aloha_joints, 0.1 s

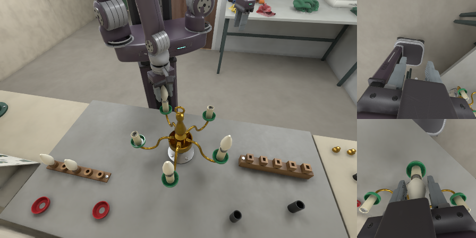R joints -26 15 36 116 -3 12 -168, 318 -64 203, 3 0 -100, -29 96 -1, 46. L joints 87 -19 37 124 0 38 0, 73 413 329, 0 0 -100, 100 -5 0, 42. Torso joints 828. Base. Camera 846 -160 670, -62 18 -76, 31 95 -3
[1.514, -0.326, 0.641, 2.170, -0.004, 0.661, 0.007, 0.45, -0.456, 0.261, 0.626, 2.028, -0.052, 0.203, -2.930, 0.49, 0.828, 0.000, 0.000, 0.000]

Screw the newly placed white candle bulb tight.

[1.514, -0.326, 0.641, 2.170, -0.004, 0.661, 0.007, 0.45, -0.456, 0.261, 0.626, 2.028, -0.054, 0.204, -2.928, 0.31, 0.828, 0.000, 0.000, 0.000]
